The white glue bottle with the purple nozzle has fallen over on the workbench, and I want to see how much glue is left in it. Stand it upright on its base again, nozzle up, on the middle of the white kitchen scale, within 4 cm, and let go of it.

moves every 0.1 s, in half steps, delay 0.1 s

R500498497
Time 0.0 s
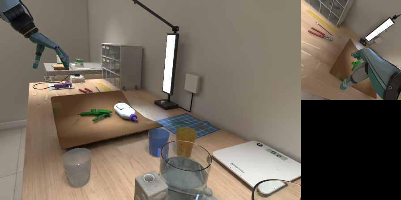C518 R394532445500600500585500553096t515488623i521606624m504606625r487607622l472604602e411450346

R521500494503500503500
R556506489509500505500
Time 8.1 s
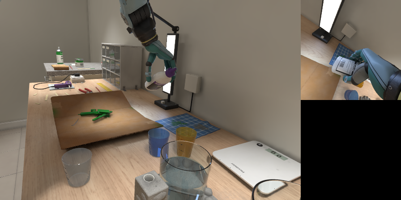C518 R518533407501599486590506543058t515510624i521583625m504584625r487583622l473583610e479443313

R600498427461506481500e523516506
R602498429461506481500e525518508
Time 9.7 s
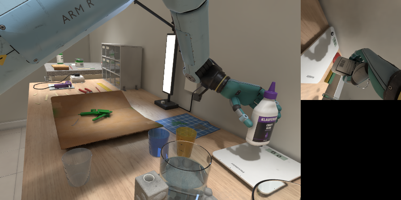C518 R582554360525550417596500529058t516510624i521583625m504583625r488583622l473583610e504469325

R505542494t499521498i499488499r501497499
R501518498
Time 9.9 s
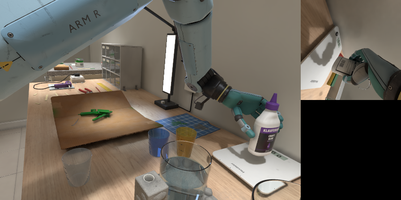C518 R583559359525550417596500529058t516510624i521583625m504583625r488583622l473583610e505472326

hold
hold
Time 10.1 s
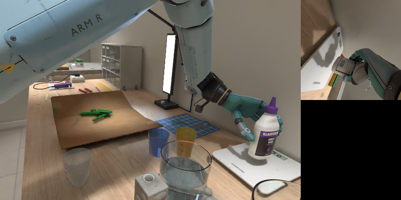C518 R583559359525551418596500529058t516510624i521583625m504583625r488583621l473583610e506472326

hold
R498508499
R498520499500500503500
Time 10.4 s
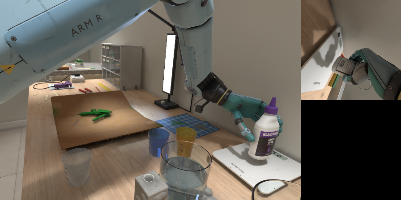C518 R583560359525551418596500529058t516510624i521583625m504583625r488583621l473583610e506472326

R498526499
R500522500
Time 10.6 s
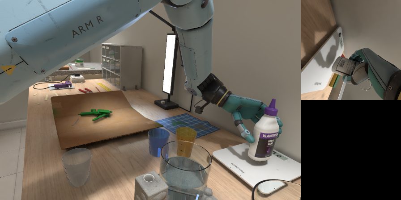C518 R583562359525551418596501529058t516510624i521583625m504583625r488583621l473583610e507474327

R500516500
R498512499t498521497r500497500
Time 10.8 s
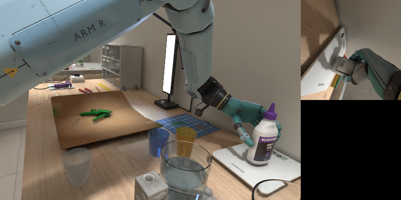C518 R583564359525551418596501529058t516510624i521583625m504583625r488583621l473583610e507475327

R497506500
hold
